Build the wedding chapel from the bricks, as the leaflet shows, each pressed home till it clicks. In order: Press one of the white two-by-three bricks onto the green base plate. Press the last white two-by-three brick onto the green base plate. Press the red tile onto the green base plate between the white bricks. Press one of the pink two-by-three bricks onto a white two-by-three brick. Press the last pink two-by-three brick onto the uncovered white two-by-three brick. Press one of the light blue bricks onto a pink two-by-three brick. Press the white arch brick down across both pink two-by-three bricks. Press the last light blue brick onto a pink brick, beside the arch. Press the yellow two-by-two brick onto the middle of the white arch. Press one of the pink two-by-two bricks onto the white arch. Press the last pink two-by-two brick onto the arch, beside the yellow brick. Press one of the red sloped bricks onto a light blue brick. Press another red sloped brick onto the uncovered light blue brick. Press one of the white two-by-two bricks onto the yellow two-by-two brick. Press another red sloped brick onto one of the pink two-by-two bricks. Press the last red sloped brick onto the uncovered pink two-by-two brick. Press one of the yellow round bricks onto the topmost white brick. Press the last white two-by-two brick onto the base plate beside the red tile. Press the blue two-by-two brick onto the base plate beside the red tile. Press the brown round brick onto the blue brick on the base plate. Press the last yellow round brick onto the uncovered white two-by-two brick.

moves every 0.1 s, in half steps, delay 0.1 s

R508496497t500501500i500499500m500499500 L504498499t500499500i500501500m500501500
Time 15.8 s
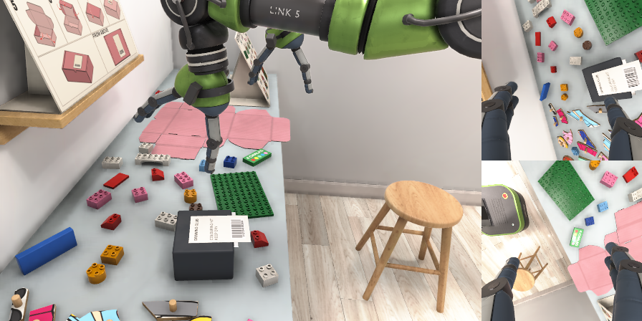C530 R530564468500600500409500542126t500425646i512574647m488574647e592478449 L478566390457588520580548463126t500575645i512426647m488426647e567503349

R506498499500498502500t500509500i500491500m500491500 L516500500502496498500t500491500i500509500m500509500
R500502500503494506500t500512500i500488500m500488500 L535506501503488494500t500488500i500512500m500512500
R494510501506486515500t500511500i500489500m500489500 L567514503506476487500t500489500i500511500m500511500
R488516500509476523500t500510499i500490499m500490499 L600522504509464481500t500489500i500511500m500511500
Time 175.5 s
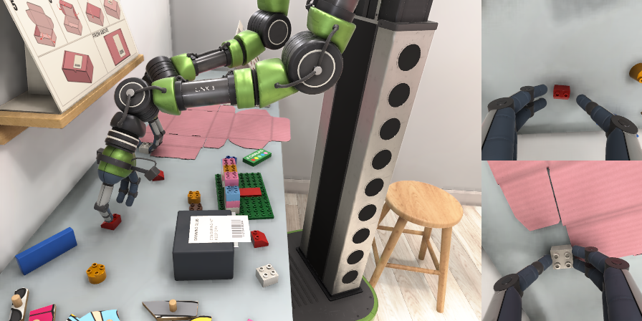C530 R436623492498600500596502473028t500478645i512523646m488523646e527543527 L440615405484599505472500404044t500531645i512470646m488470646e538539423

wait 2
L496510502500498500500
L490522503
Rt500506498i500495499m500495499 L484532506
L483538507
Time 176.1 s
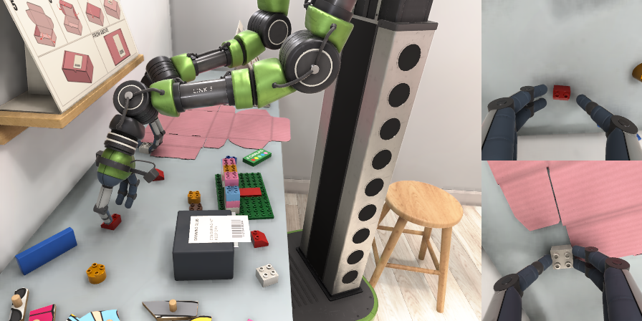C530 R436623492498600500596502473028t500478645i512523646m488523646e527543527 L439618405484599505473500404044t500531645i512470646m488470646e536538423

L481538506
L487534505
L490522503
Rm500494499
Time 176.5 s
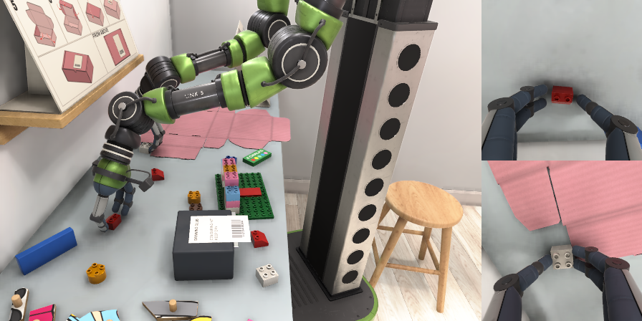C530 R436623492498600500596502473028t500478645i512523646m488523646e527543527 L436624406484599505473500404044t500531645i512470646m488470646e530537423

hold
Lt500496500i500504500m500504500
Lm500505500
Lt500496500i500504500
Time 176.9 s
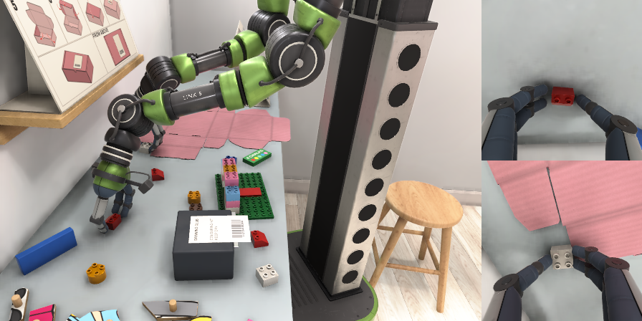C530 R436623492498600500596502473028t500478645i512523646m488523647e527543527 L436624406484599505473500404039t500528645i512472646m488472646e530536423

Lt500496500i500504500m500505500
Lt500496500i500504500m500504500
Li500504500
Rt500505499m500495499 Li500504500
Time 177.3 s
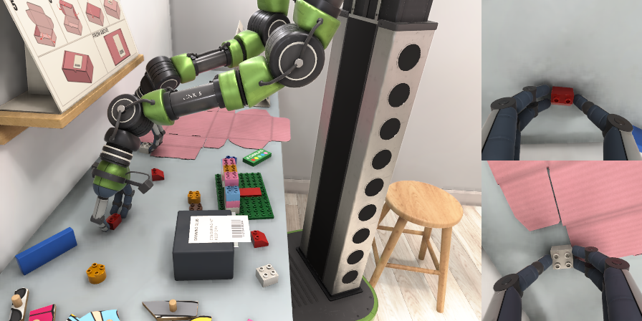C530 R436623492498600500596502473028t500478645i512523646m488523647e527543527 L436624406484599505473500404032t500524645i512474646m488477646e530536423

Lt500494498i500504499m500505499
Lt500488496i500508498m500510497
Rt500505499i500496499m500496499 Lt500486495i500510497m500512496
Lt500489497i500509498m500511497
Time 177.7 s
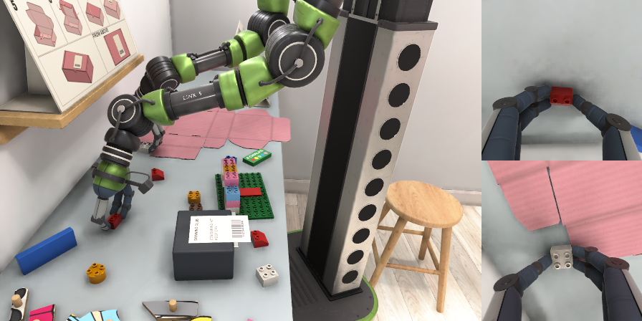C530 R436623492498600500596502473028t500478645i512523646m488523647e527543527 L436625406484599505473500404027t500521644i512477646m488478646e530536423

Rt500504499i500497499 Lt500494499i500505499m500508498
Lm500507498
Rm500497499 Lt500495499i500504500
Li500503500m500506499
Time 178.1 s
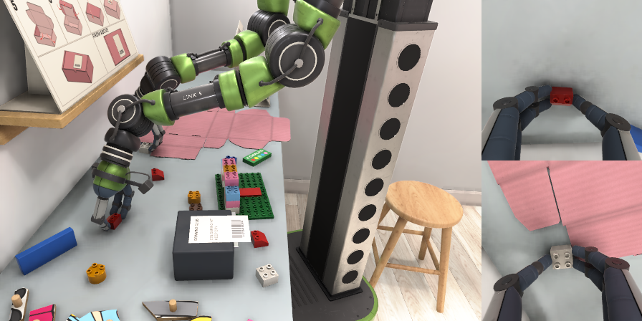C530 R436623492498600500596502473028t500478645i512523646m488523646e527543527 L436625406484599505473500404027t500522645i512477646m488478646e530536423

Lt500495499m500505499
hold
L506496499t500497499i500502500m500504499
Rt500505499m500496499 L511490498t500496499m500505499
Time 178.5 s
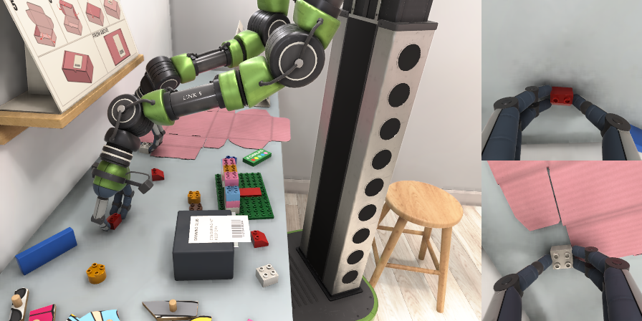C530 R436623492498600500596502473028t500478645i512523646m488523646e527543527 L436624406484599505473500404028t500522645i512477646m488478646e530536423

L525486496t500497499i500501499m500504499
L542488493i500501499
L547496492t500498499m500503499
L539508493
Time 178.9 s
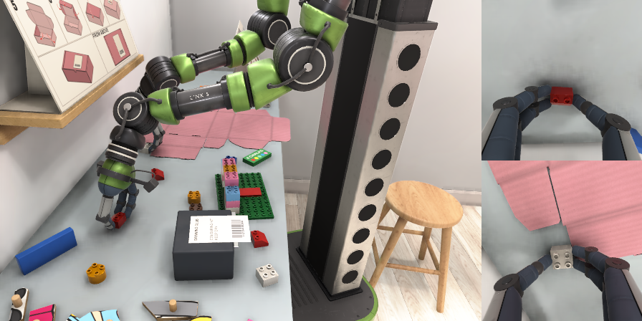C530 R436623492498600500596502473028t500478646i512523646m488523646e527543527 L441623405484599505473500404029t500523645i512476646m488478646e537539423

L525512496t500499500i500501500m500502500
Rt500504499 Lt500499500i500500501m500500501
Rm500497499 Lt500501500i500498500m500498500
Lt500503500i500497500m500497500
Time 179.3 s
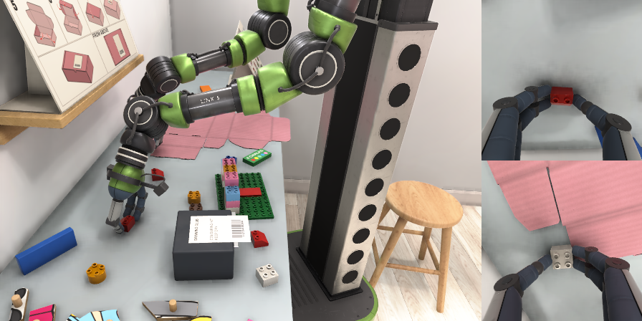C530 R436623492498600500596502473028t500478646i512523646m488523646e527543527 L444624405484599505473500404030t500523645i512476646m488477647e539539423

Rt500503499 Lt500504500i500495500m500496499
Lt500506500i500493500m500494499
Li500492501m500495500
Rt500505498m500496499 Li500492501
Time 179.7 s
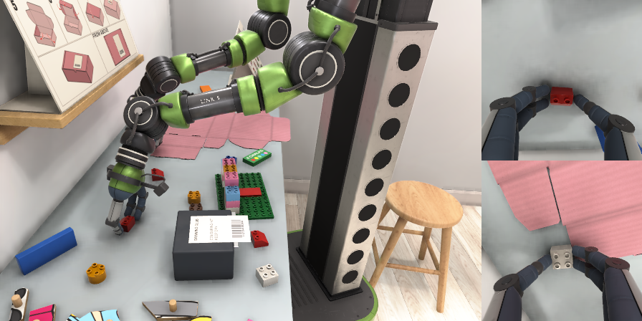C530 R436623492498600500596502473028t500477646i512523646m488523646e527543527 L444625405484599505473500404040t500529645i512472646m488472646e539539423

Rt500506498i500496499 Lt500502500i500493501
Rm500495499
Rt500506498i500495499 Li500495501
Rt500507498m500494498
Ri500494499 Li500496501
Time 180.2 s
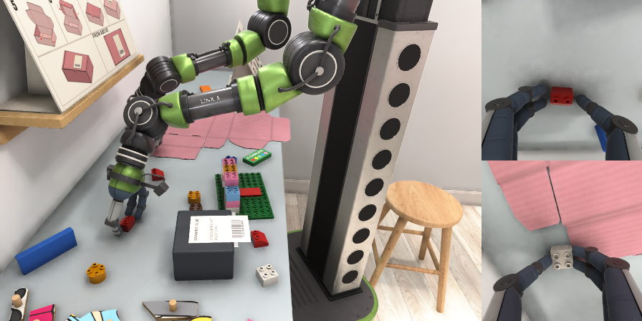C530 R436623492498600500596502473028t500478645i512523646m488523646e527543527 L444624405484599505473500404045t500531645i512468646m488470647e539539423

hold
hold
L499498502496500492500
L496496502494500484500i500497501
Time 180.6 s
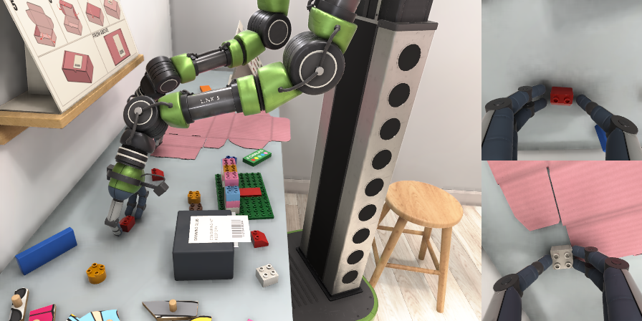C530 R436623492498600500596502473027t500478645i512523646m488523646e527543527 L444624405484599505473500404045t500531645i512467646m488470647e539539423

L493494503493500475500
L493494503492500473500i500500501
L496494502495500479500i500504500
L499494502496500488500i500505499
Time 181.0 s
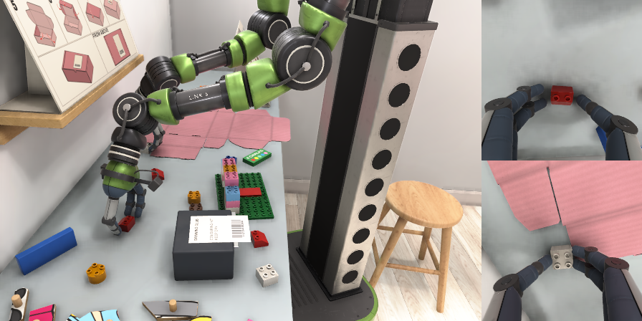C530 R436623492498600500596502473027t500478645i512523646m488523646e527543527 L443624405496600501473500404046t500531645i512465647m488470647e530536423

hold
hold
hold
hold
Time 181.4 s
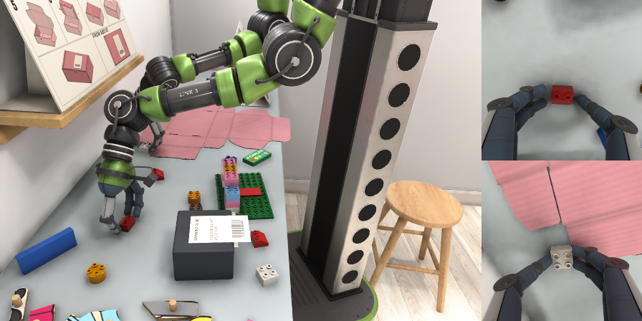C530 R436623492498600500596502473027t500478645i512523646m488523646e527543527 L443624405500600500473500404044t500531645i512469646m488470647e529536423

L502506501500498500500
L502512501500496500500t500497500i500504500m500504500
Lt500496500i500505500m500505500
L502506501m500505500
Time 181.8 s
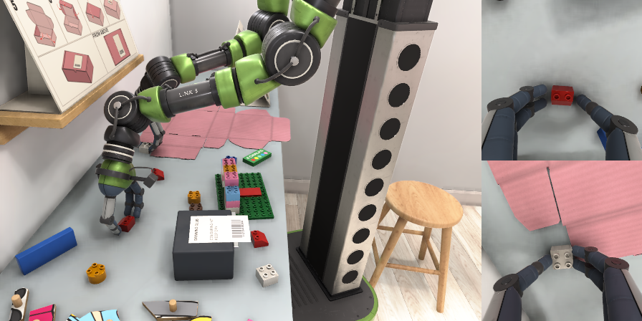C530 R436623492498600500596502473027t500478645i512523646m488523646e527543527 L443625405500600500474500403041t500530645i512471646m488472647e527535423

L502502501500498500500t500496500i500505500m500505500
Lt500496500i500504500
L503502500t500500501i500501500m500501500
Lt500494499i500504499m500506499
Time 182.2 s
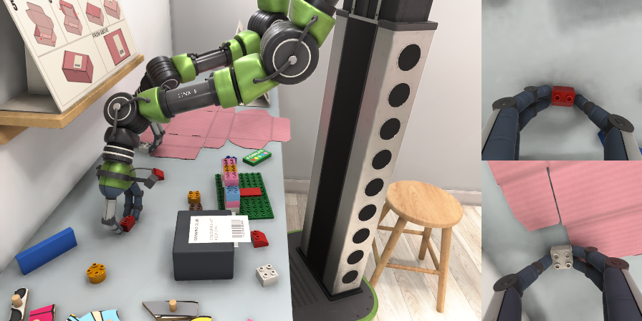C530 R436623492498600500596502473027t500478645i512523646m488523646e527543527 L443625405500600500475500403032t500525645i512476646m488475647e527535423

Lt500488496i500509497m500511497
Lt500485495i500512497m500513497
Lt500488496i500510497m500510497
Lt500490497i500509498
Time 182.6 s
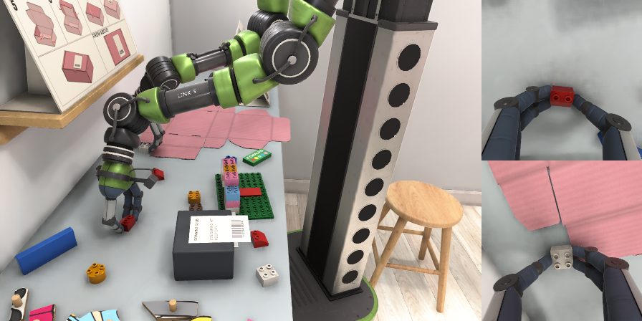C530 R436623492498600500596502473027t500478645i512523646m488523646e527543527 L443625405500600500475500403027t500522644i512478646m488478646e527535423

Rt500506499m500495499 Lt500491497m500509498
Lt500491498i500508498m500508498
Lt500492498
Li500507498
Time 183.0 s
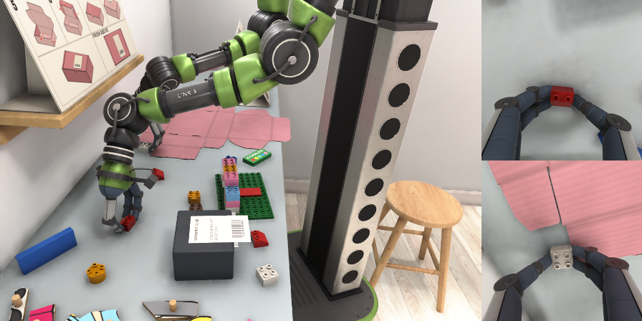C530 R436623492498600500596502473028t500478645i512522646m488523646e527543527 L443625405500600500475500403027t500522644i512478646m488478646e527535423

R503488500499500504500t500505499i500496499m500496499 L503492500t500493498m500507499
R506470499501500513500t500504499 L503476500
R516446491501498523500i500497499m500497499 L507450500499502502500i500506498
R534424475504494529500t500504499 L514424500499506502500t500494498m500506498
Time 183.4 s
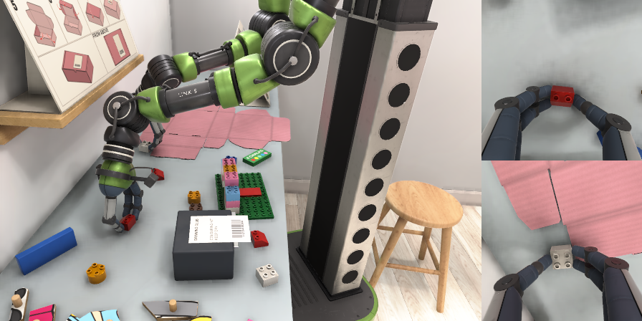C530 R436620492493600500596507473028t500478646i512522646m488523646e530543528 L443622405500600500475500403027t500522644i512478646m488478647e529536423

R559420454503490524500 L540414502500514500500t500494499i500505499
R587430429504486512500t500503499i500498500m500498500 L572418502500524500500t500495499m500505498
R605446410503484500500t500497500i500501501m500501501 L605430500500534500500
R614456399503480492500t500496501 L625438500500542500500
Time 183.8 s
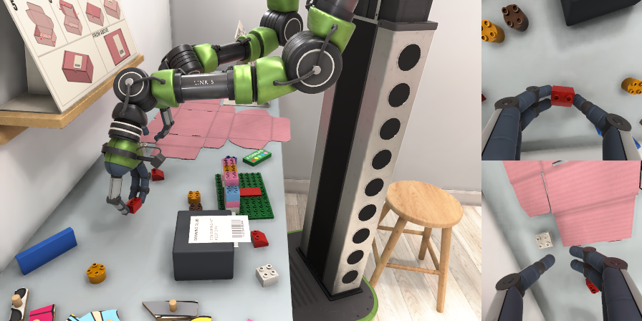C530 R447608482483598502596517479022t500481645i512520646m488520646e537543535 L452609405500600500465500406028t500523645i512478646m488478646e544541423

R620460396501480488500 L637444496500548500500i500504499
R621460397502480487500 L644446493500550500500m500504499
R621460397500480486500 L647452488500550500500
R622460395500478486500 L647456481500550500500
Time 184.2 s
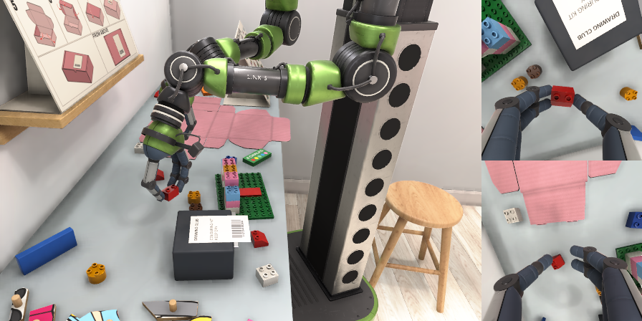C530 R466602466488599501599512490027t500477646i512521646m488521646e535543537 L474601404500600500442500419028t500523645i512478646m488478646e571543424

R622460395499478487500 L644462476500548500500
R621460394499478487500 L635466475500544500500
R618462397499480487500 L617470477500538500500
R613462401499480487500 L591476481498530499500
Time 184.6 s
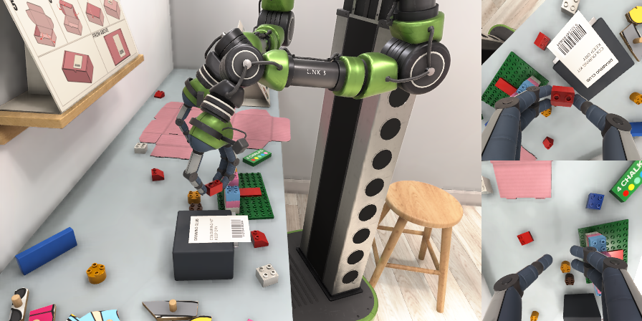C530 R485595449494600500600506502027t500477646i512521646m488521646e531543532 L496595401500600500423500436028t500523645i512478646m488478646e594538430

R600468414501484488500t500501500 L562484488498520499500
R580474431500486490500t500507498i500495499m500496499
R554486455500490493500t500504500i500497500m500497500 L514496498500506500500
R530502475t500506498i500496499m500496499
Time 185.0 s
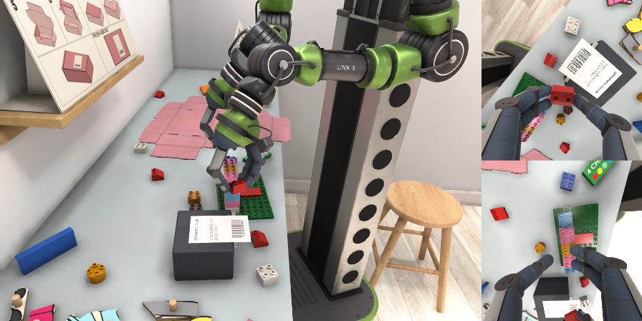C530 R499591437499600500599501510020t500482645i512519646m488519646e529543524 L504593399500600500418500443028t500523645i512478646m488478646e601535435

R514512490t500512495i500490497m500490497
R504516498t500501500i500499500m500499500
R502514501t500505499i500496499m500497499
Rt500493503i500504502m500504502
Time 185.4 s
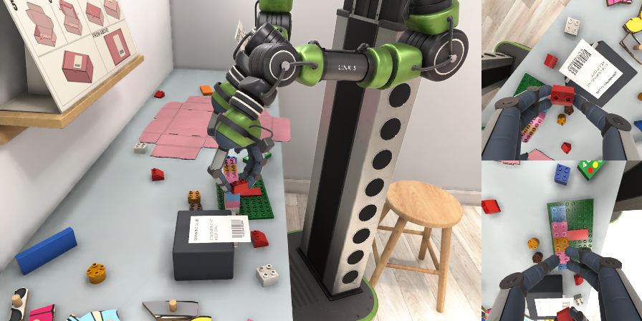C530 R501593435500600500599500511010t500487643i512514645m488515645e529543523 L504593399500600500417500444028t500523645i512478646m488478646e601535435

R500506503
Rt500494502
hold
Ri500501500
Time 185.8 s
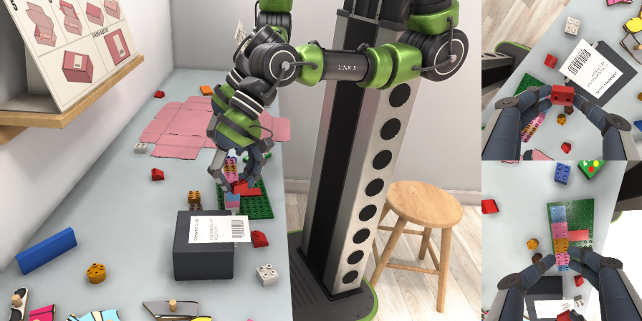C530 R501594436500600500599500511019t500482645i512517646m488517646e529543523 L504593399500600500417500444028t500523645i512478646m488478646e601535435

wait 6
R495500514502512501500t500491500i500509500m500509500
R489502529502524501500t500489500i500511500m500511500
R479504554502544504500
R471506573503562507500 L499500504
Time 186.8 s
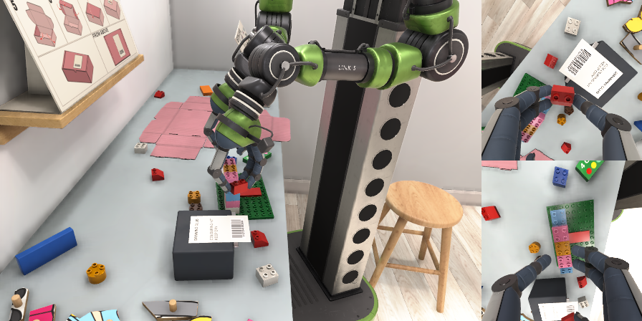C530 R499594439499600501600501501037t500472645i512526646m488526646e530543524 L504593399500600500417500444028t500523645i512478646m488478646e601535435

R462508588503576510500 L499500519500504500500
R459508601503584510500 L497502539500510500500
R456510604502588511500 L495502570500520500500
R455510605501590513500 L492502595500528500500
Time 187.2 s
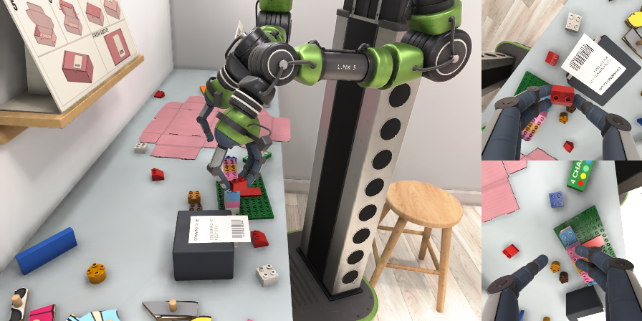C530 R493595454495600503591505458040t500471645i512528646m488528646e530543529 L503594404500600500415500447028t500523645i512478646m488478646e602535432

R446512599494590515500 L489504617500534500500
R434514591487588518500 L489504631500538500500
R425516586483586520500 L486506642500538500500
R420516583480584522500 L487508647500538500500
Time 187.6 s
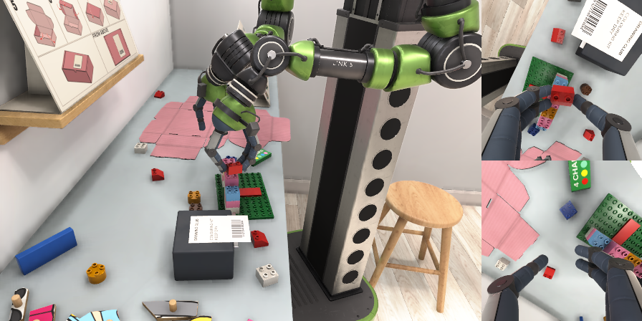C530 R483598469488599501559508420040t500471645i512528646m488528646e532543534 L501594423500600499406500465028t500523645i512478646m488478646e603535419

R421516589478584521500 L488510646502536501500
R425514594478586521500 L488510638503534500500
R430512600479586519500 L492508616503528500500
R437512604482588519500 L493508590503522500500
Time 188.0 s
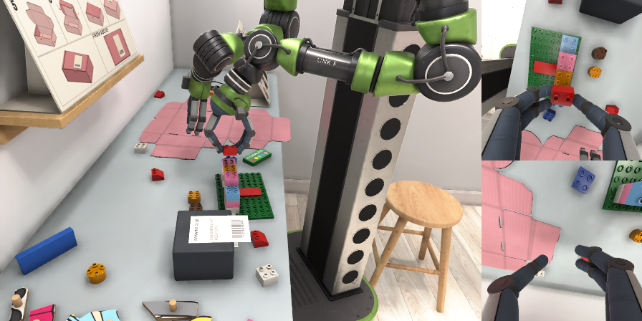C530 R470600483476597498515501401040t500471645i512528646m488528646e536542537 L499596445500600499401500484028t500523645i512478646m488478646e593537409

R441510608482588519500 L495512555
R446508611483588517500 L498516528
R451506615484588516500 L500518510
R457504617484588516500 L500516503
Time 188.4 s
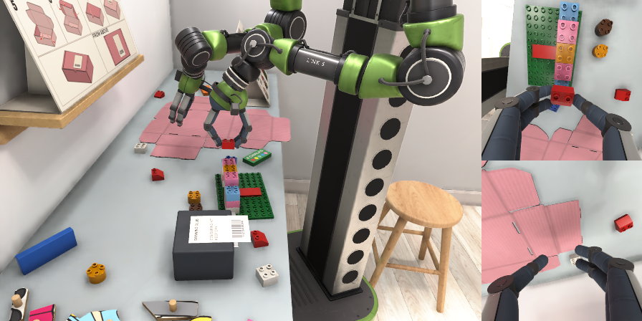C530 R460602501467594501467490406040t500471645i512528646m488528646e540542537 L499598452500600500401500489028t500523645i512478646m488478646e589539408

R463506618485588514500 L502510501500500500500
R468506619485588514500 L502506501
R472506620485588511500 L503504500
R478506619485590511500
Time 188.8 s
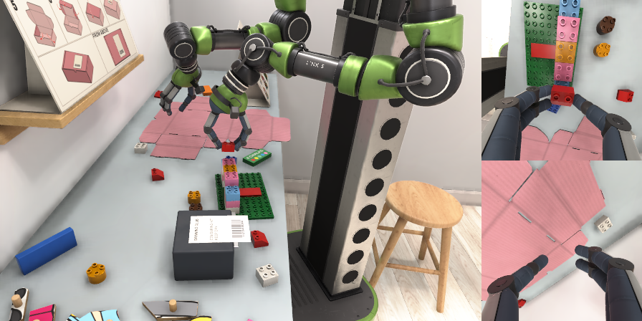C530 R454603520463592510428479434040t500471645i512528646m488528646e542542533 L499600452500600500401500489028t500523645i512478646m488478646e589539409

R482506617484590513500
R485506616484590513500
R487506613482588512500
R489508610480588511500
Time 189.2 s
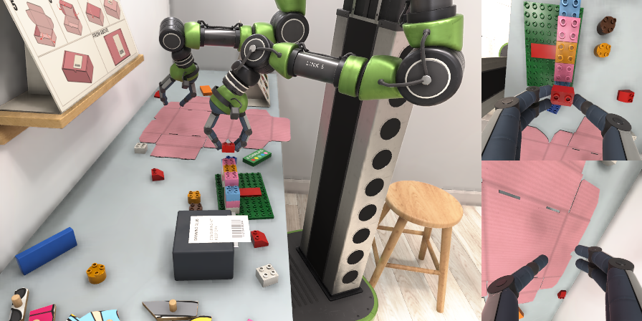C530 R451604539465592519407469479040t500471645i512528646m488528646e540542529 L499600452500600500401500489028t500523645i512478646m488478646e589539408

R487508606478586514500
R481508604476586517500
R473510605475584522500
R464510607477584526500
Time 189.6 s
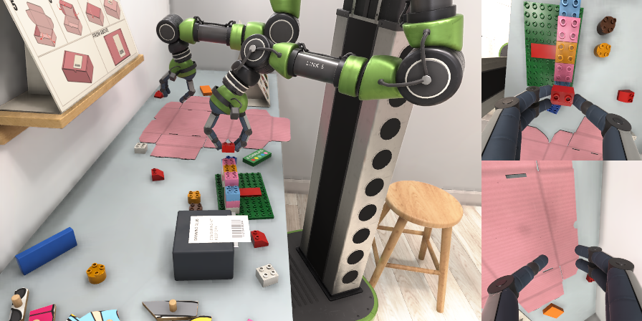C530 R448606556467592523412461528040t500471645i512528646m488528646e534543528 L499600452500600500401500489028t500523645i512478646m488478646e589539408

R460510606477582530500
R458508605475582532500
R458508605474580533500
R458508605474580533500
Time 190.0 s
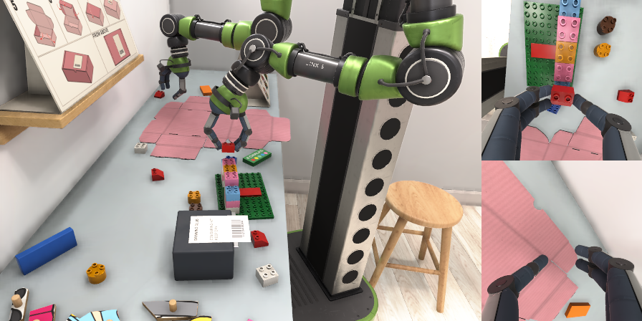C530 R441608573464589527442456568040t500471645i512528646m488528646e527543530 L499600452500600500401500489028t500523645i512478646m488478646e589539408

R458508605474580533500
R457508607473580535500
R458508605470578535500
R458508605469578537500
